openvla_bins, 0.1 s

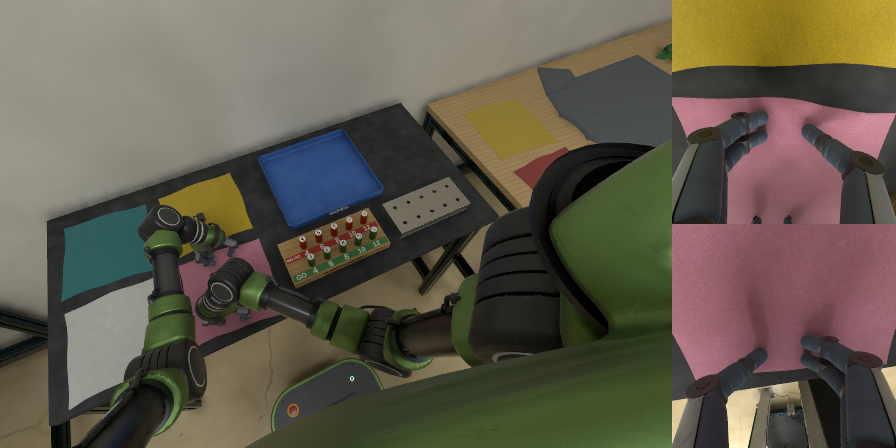R -280 252 836, 2 50 87, 94 -32 16, 36, tips 0 -27 145, 12 26 146, -12 25 146. L -345 97 926, -2 51 86, 93 -29 20, 36, tips 0 28 144, 12 -25 146, -12 -25 146. Base. Camera 866, 0 -50 -86

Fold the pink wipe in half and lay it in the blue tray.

128 128 128 128 128 128 8 128 134 126 128 123 127 128 124 127 128 128 128 128 128 128 61 128 141 132 128 120 131 128 120 131 128 128 128
